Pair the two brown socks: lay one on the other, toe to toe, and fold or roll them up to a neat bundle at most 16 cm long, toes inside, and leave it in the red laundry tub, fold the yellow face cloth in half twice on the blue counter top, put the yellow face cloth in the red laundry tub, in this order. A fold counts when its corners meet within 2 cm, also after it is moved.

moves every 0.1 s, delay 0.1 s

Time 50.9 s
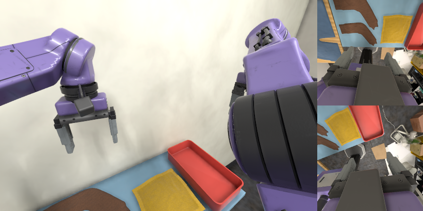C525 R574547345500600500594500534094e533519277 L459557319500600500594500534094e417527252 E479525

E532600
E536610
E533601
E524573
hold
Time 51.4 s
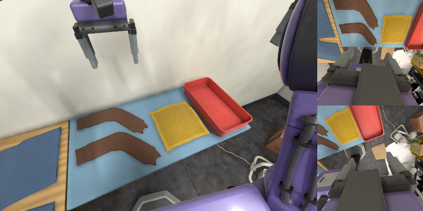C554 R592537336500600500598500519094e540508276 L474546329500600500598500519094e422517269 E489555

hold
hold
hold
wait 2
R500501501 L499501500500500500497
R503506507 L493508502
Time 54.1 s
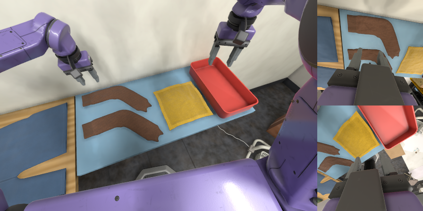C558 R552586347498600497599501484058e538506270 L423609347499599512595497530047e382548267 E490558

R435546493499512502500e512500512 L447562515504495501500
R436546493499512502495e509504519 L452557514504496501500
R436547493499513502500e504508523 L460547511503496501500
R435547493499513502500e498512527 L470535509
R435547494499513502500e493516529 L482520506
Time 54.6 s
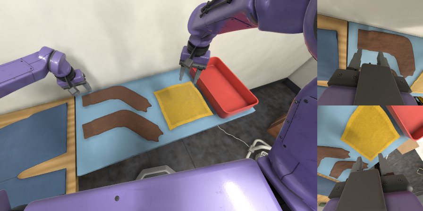C558 R526605345497600496594502467048e541508277 L404632353498599517593496536047e378559267 E490558

R435547494499512502500e489520532 L491509503
R435548493499512502500e486524533 L497503501501500500500
R436547493499512502497e482527531
R438546494500512502500e481530530
R444542495500511502500e483531528
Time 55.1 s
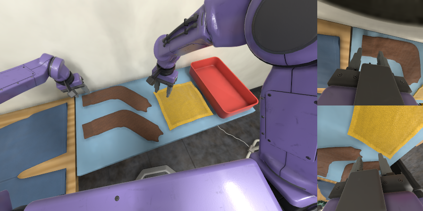C558 R500624342494600495587503451045e535518290 L400636354497598518593496536047e378560267 E490558

R454534496500509502500e487527524
R466525497500507502500e491522518
R481515498500504501500e495513511
hold
R497502500
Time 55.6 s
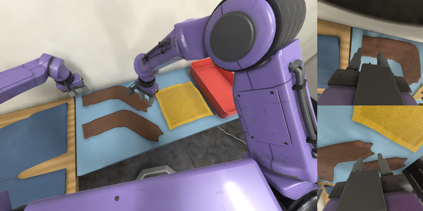C558 R484636340492600495582504442045e531526297 L400636354497598518593496536047e378560267 E490558

hold
hold
R499508501e502506506 L498507501
R498516502e502512512 L496516501500501500500
R497526503e499518515 L493526502500502500500
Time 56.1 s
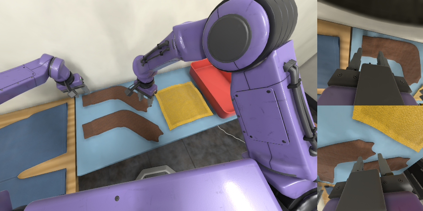C558 R483638341492600495582504442045e531527299 L400637354497598518593496536047e378561267 E490558

R496531504e497522517 L491532503
R496531503e498522516 L492531503500502500500
R497527502e498520513 L494527501
R498522501e498515509 L497522500
R500519500 L499518500
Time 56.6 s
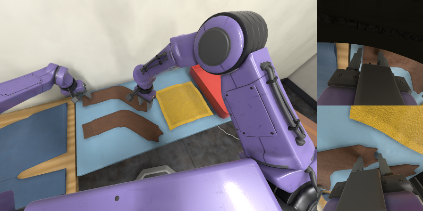C558 R482649342492600495582504442045e530535304 L397649355498598518594496534047e378565269 E490558

R500513500 L500512499
L500509500
hold
hold
hold
R499507501499500501492 L502506500499500499490
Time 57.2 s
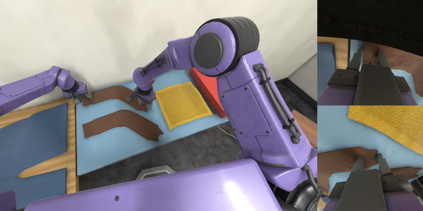C558 R482650343492600496581504442045e529537306 L397650356497598519594496534047e378566271 E490558

R498504502499500501483 L503504501499500499481
R496504503 L504504502
R496504503499500500490 L504504503499500500490
R495504503 L504504503
R496504502499500500492 L504504502500500500492
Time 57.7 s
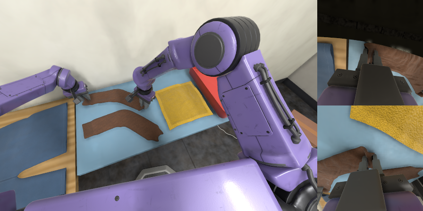C558 R481650343492600496581504442018e529537305 L398650356498598518594496534018e379566271 E490558

R496504503 L504504502
R496504503499500500495 L504504502500500500495
R496504503499500500495 L504504502500500500495
R496505503e501506504 L504504502
Re502505504
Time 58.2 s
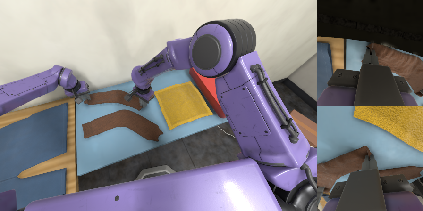C558 R479650344491600496581504442003e529538306 L400650356498598518594496534004e379566271 E490558

R498504501 L502503501
R500499499 L501499500499500500500
R501493497500500500500e506494500 L501493498
R501485495e509488497 L502484496
R502477493 L503477493
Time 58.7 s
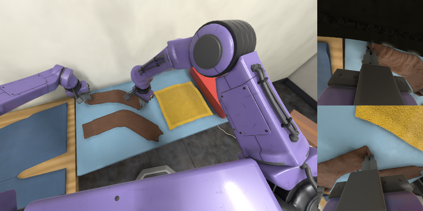C558 R479649343492600495581504442003e531537305 L401649355498598518594496534004e379565270 E490558

R503476493 L503475492
R503480494 L502480493
R502488496 L501488496
R501494499 L500494499
R500498499
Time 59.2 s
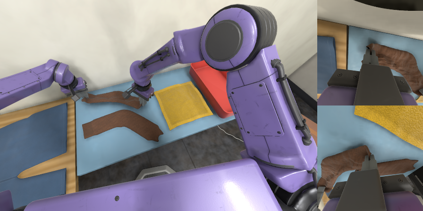C558 R480642341491600496581504442003e533532303 L402641353498598518594496534004e378562267 E490558

hold
hold
hold
hold
R502493495 L503494494501500498500
R505486488500499499500 L506486486502500496500
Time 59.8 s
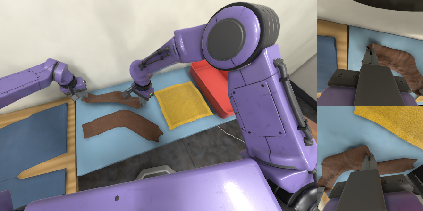C558 R480641341492600495581504442003e533531302 L402641353498598518594496534004e378561267 E490558

R508475479499499499500 L509476476503500493500
R510470470499498499500 L512469467504499491500
R513469463499498499500 L515469459505499489500
R515475459 L518475454505500489500
R515487456499498499500 L519488451504500488500
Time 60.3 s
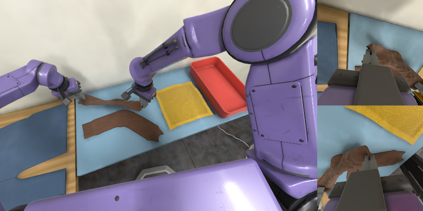C558 R484630330493600495582503444003e538520294 L406630340510597524592482534004e370561251 E490558

R516500456 L520501450504500488500
R515515457498498498500e501491488 L519515451504499488500
R514526460e495498494 L518525455505500488500
R512531465499498498500e490503499 L516531460505500488500
R511533469499498499500e486506501 L514531466504500488500
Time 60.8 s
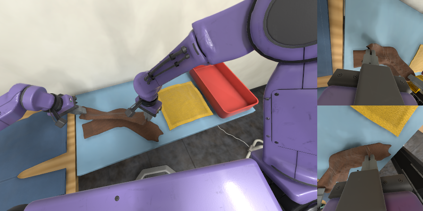C558 R490635313495600494584501445003e538516289 L413635321525592530588466532004e365571230 E490558

R509530475e486507503 L511528472
R508527480 L509524477
R506524485 L507521482
R505521488500500500509 L506518486500500499509
R505515491 L501512490
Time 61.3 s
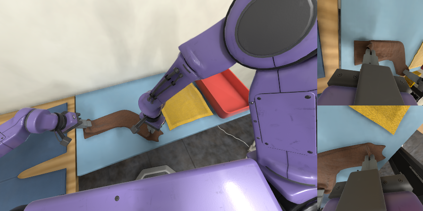C558 R492647305495600493584500446012e532519290 L417645312531589532585459532013e366576220 E490558

R506508494500500500512 L497506494500500500511
R506502495 L494501495
R507500495 L493500496500500500500
R511499493 L489499495
R515499491 L485499493
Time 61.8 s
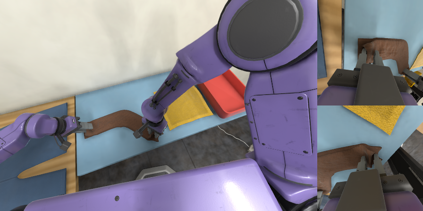C558 R495648302495600493584500446024e532519290 L415647310532589532585458532024e366577217 E490558

R518497489 L481497491
R518494489 L481494490
R515486491 L485485492
R511478494 L490478495
R507474496 L494474497
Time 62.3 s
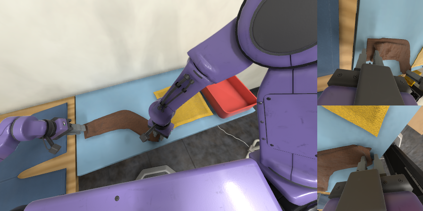C558 R502645298495600493584501446024e537514286 L408643306532589532585458532024e368580209 E490558

R504476497 L496476498
R502484498 L498484499
hold
hold
hold
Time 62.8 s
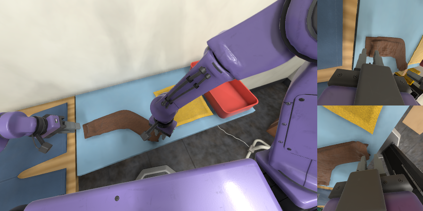C558 R502638298495600493584500446024e542511283 L407637306532589532585458532024e369580207 E490558

hold
hold
R502496508 L509497500499502501503
R503491519501500499506 L519493500498506503506
R505485535 L536488499497511505500
R507480548502500499505e520502510 L550484498495515507504
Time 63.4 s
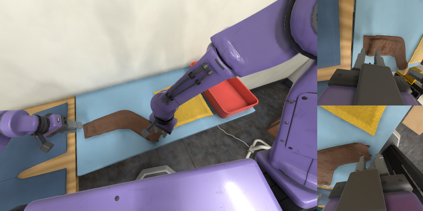C558 R503636303496600493584500446030e544510283 L412635306531591529588461528030e368579211 E490558

R510479562502500499500 L562482498494518509500
R512480573502500498505 L570482497494521510504
R513481579502500498500 L574486497494523511500
R513482582503500498504 L576489496495523511505e513462591
R513480582503500498500 L577494496495523512500
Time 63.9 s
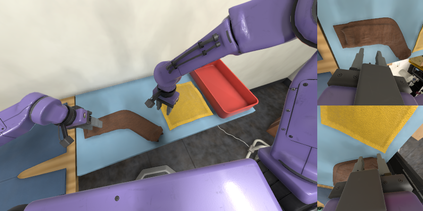C558 R507628331497600496584500446044e551514291 L439628305523596514597476504043e367566239 E490558

R513479580503500498500 L578498496496523512504
R512479575503500498500e505521524 L579502496497524512500
R511481567503500499500 L578506496497524511500
R508485553 L578511496498523511500
R505489538502500499500 L576516496499523511500
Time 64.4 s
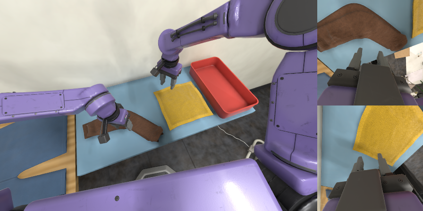C558 R512620359499600499584500446044e553522301 L470630303508600503596493473047e388554277 E490558

R503493522 L572520496500522511500
L566522496501520510500
R500498503501500500500 L555519497501516508500
L542515498501512506500
L526510499501508503500
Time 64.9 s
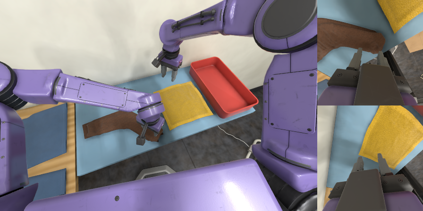C558 R513618365500600500584500446044e552524303 L495637302495600503586506449047e419552296 E490558

hold
hold
hold
hold
hold
L500509500500499500500
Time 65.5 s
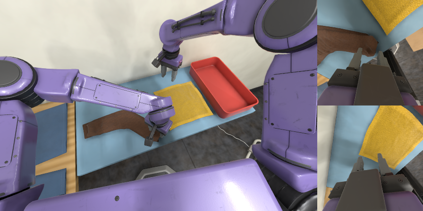C558 R513618365500600500584500446044e552524303 L498638302494600504584507446047e423553297 E490558

L501518500
L501525499
L501527499500499500500
L501525499
L500522499
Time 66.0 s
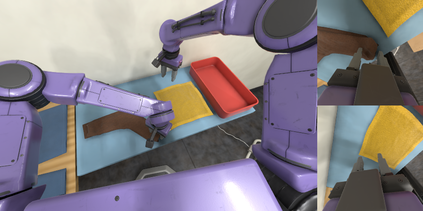C558 R513618365500600500584500446044e552524303 L498646302494600504584507447047e425558298 E490558

R500500500 L500515500
L499508500500500500492
L499503501
L497502502500500500491
L496502502
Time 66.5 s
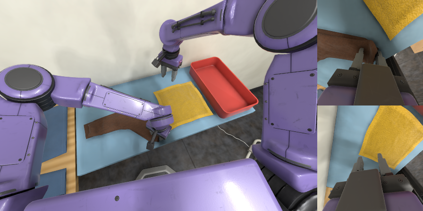C558 R513618365500600500584500446044e552524303 L498650302494600504585508447030e426559299 E490558

L495502503500500499490
L495502503
L495503503499500500492
L494503503
L494503503499500500494
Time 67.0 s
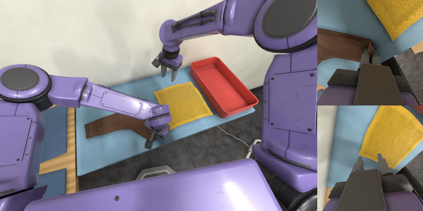C558 R513618365500600500584500446044e552524303 L497650303494600504585507447012e424559299 E490558

L494503503
L494503503
hold
L496502502
L496497501
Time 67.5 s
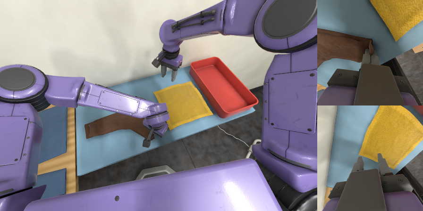C558 R513618365500600500584500446044e552524303 L495650304494600504585507447006e422559298 E490558

L494490501
L492481501
L491474501
L492474500
L493478500
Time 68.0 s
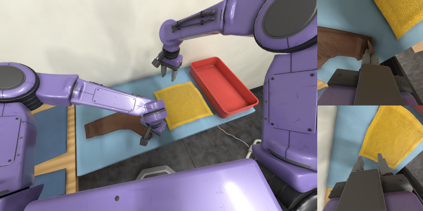C558 R513618365500600500584500446044e552524303 L492644304494600503585507447006e419554296 E490558

L496486500
hold
L499497500
hold
hold
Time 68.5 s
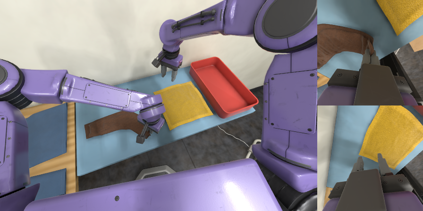C558 R513618365500600500584500446044e552524303 L491640304494600503585507447006e417552295 E490558

hold
L494494501500496498500e486502496
L486486503500493494500
L476476506499487490500
L467469508499483486500
L459467509499479484500
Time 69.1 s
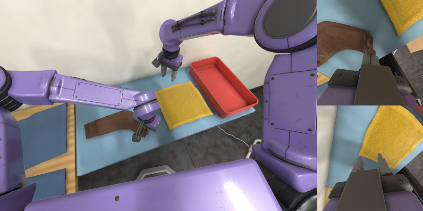C558 R513618365500600500584500446044e552524303 L486635306501600503589501455006e404552290 E490558

L453470510498478482500
L448478512498478482500
L445489513498478482500
L444501513498477482500
L445512512498477482500
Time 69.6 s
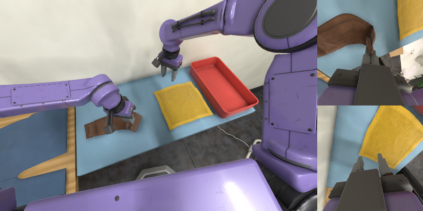C558 R513618365500600500584500446044e553524303 L467625310525597504596476483006e378559267 E490558

L448522511498477482500
L453529511498478483500
L460531509498480485500
L467529508499483487500
L474526506499486490500
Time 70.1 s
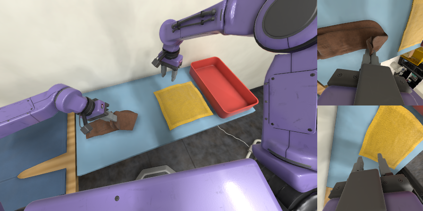C558 R513618365500600500584500446044e553524303 L447634315545588512588454513006e368570246 E490558

L479525505499488491507
L483523504499490492500
L485520503499491493510
L489514501500494495506
L491507499500496498506
